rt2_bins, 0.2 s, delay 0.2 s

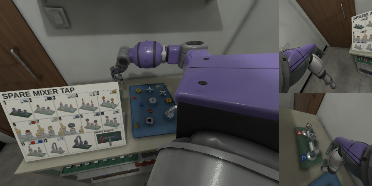R 499 -435 108, -10 -1 -100, 97 -23 -9, 9, tips 17 29 106, 18 64 107, 6 43 73, -10 40 65. L 402 291 319, 0 0 -100, -100 0 0, 96, tips 15 12 123, 21 -106 124, 4 -106 125, -13 -107 122. Base. Head -59 43. Camera 124 -71 484, 37 -64 -68, -86 -51 0

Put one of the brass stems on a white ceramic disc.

0 101 103 126 128 125 114 234 128 128 128 128 129 128 128 128 128 128 128 128 128 128 128 128 128 128 0 128 128 128 128 128 128 128 128 128 128 128 128 128 128 128 128 128
